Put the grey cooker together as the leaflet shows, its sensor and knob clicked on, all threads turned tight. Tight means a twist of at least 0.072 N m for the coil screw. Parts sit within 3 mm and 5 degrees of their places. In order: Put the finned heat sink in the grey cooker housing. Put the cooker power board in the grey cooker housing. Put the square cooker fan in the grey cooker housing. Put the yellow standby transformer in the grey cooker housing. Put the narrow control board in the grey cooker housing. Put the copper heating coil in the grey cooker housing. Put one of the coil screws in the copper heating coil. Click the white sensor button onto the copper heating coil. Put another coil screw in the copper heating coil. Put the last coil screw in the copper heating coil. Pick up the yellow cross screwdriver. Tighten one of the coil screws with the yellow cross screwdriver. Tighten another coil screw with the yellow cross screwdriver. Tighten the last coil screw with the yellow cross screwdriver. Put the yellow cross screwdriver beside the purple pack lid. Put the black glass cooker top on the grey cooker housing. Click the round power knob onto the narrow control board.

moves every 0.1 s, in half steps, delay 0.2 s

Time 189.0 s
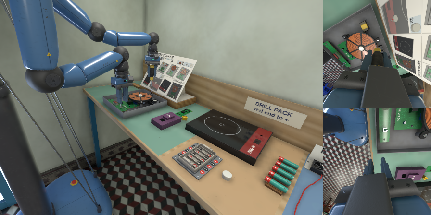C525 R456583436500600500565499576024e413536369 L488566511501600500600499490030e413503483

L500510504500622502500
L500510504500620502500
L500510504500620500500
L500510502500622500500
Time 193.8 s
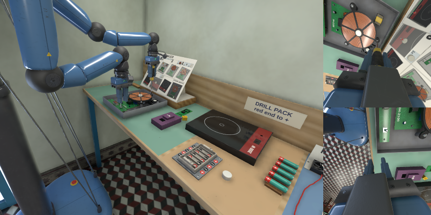C525 R456582436501600500565499576024e413536369 L488566510501600500577499563030e413503482

L496512504498620502500
L498512504500620502500
L498512504500620502500
L498512504500620502500
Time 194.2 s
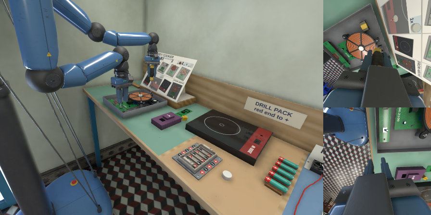C525 R456583436501600500565499576024e413536369 L488566511501600500598499479030e413503483

L498512504500622500500
L498512504500622500500
L500512504502620500500
L500512504502620500500
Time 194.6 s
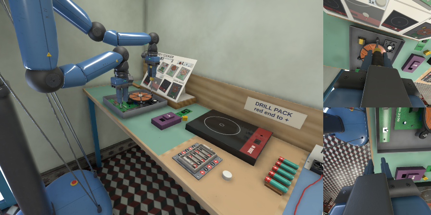C525 R456583436501600500565499576024e413536369 L488566511501600499554499416030e413503483

L502512502502622500500
L502512502502622500500
L502512502500620500500
L502512502500620500500
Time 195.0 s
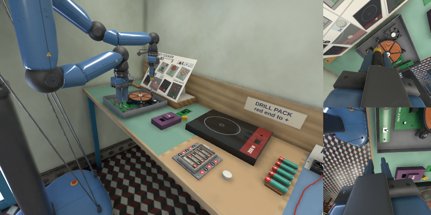C525 R456582436501600500565499576024e413536369 L488566511501600500467500405030e414502483

L502512500500620500500
L502512500500620500500
L500512498500622500500
L500512498500622498500
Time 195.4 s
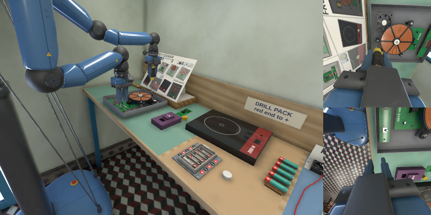C525 R456582436501600500565499576024e413536369 L489566511500600499403500477030e415501484

L500512498500612498500
L500512500500570500500
L500512500500526500500
hold
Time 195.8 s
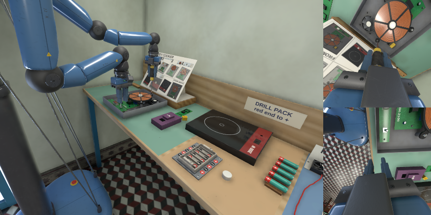C525 R456582436501600500565499576024e413536369 L489566511500600500408500540030e415501483

hold
L500504500
L498496500500494500500
L500494502500454500500
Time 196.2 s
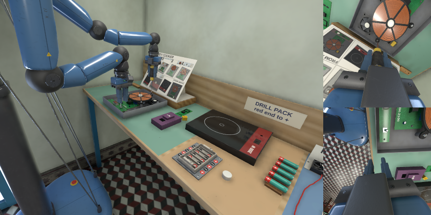C525 R456583436500600500565499576024e413536369 L489566511500600500408500540030e415501483

L500496502500410500500
L498496502500392500500
L498498502500388500500
L498498502500388500500
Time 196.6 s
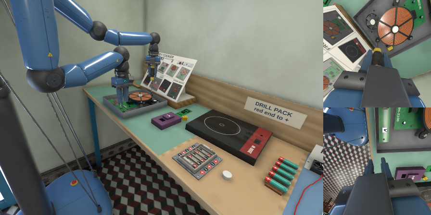C525 R456583436500600500565500576024e413536369 L489565511500600500403500475030e414502483

L498498502500388500500
L498500502500388500500
L498500502500386500500
L498498500500386500500
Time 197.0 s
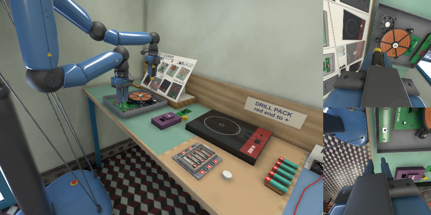C525 R456583436500600500565500576024e413536369 L489565511500600499446500416030e414502483

L496498500500388500500
L496500498500388502500
L496500498500388502500
L498500498500388500500
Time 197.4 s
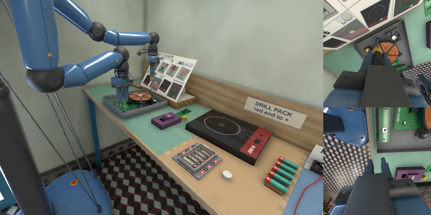C525 R456583436500600500565500576024e413536369 L488565511500600499538499408030e413503483

L498500498500386500500
L498500498500386500500
L498500498500388500500
L498500498500388502500
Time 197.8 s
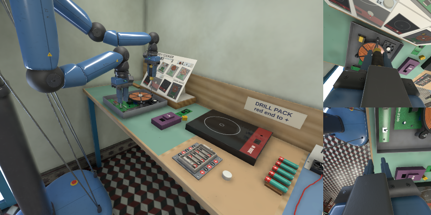C525 R456583436500600500565500576024e413536369 L488565511501600499595499469030e413503483

L500498498500386502500
L500498498500386502500
L500500496500388500500
L502500496500388500500
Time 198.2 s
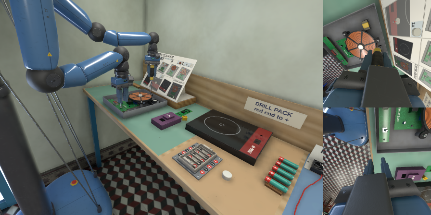C525 R456583436500600500565500576024e413536369 L488565511500600499586500551030e413503483

L502500498500396500500
L500504498500434500500
L500508500500480500500
L498510500500520502500
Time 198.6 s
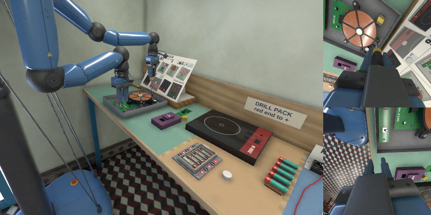C525 R456583436500600500565500576024e413536369 L488566510501600500541500591030e413503483

L496512500500548502500
L496512500500578502500
L496512502500600502500
L496512502498610502500
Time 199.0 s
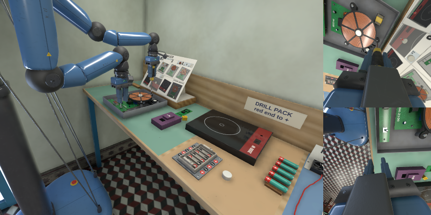C525 R456582436501600500565499576024e413536369 L488566510501600500569499572030e413503483

L496512504498612502500
L496512504500614502500
L496512504500614500500
L496512504500612500500
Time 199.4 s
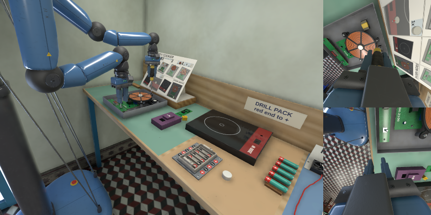C525 R456583436501600500565499576024e413536369 L488566511501600499600499498030e413503483

L498512504502612502500
L498512504502612502500
L498512504500612502500
L500512504500612500500
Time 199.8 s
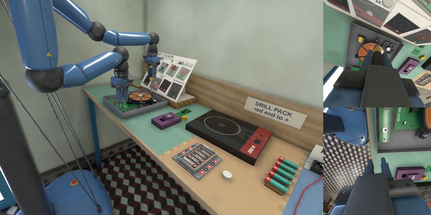C525 R456583436501600500565499576024e413536369 L488566511501600499565499424030e413502483

L500512504502612500500
L500512502502614500500
L502512502502614500500
L502512502500612500500
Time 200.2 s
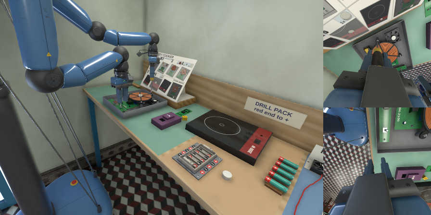C525 R456582436501600500565499576024e413536369 L488566511501600499487499401030e414502483

L502512502500612500500
L502514502500612500500
L500514500500606500500
L500514500502568500500
